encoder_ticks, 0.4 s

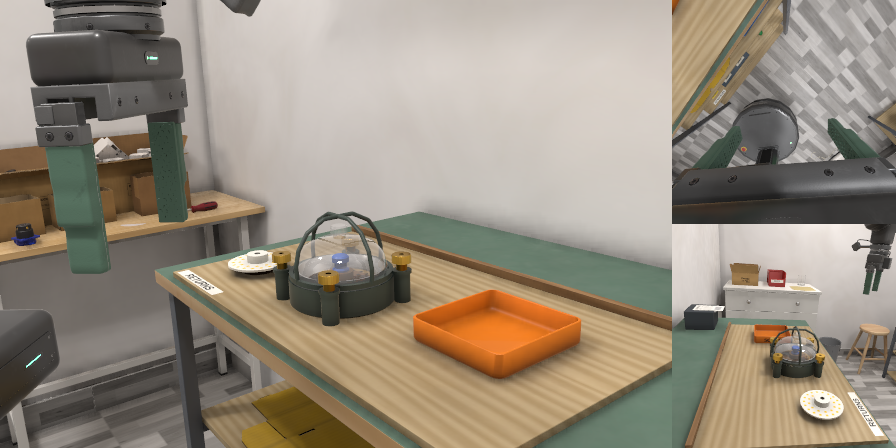R joints 21 23 88 0 68 -18, 447 -223 204, 0 0 -100, -6 -100 0, 110. Torso joints 413. Camera 616 -608 298, -9 97 -24, 100 8 -5
2292,2315,3052,2048,2825,1845,110,413

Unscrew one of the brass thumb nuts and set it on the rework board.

2155,2310,3075,2048,2809,2304,110,413
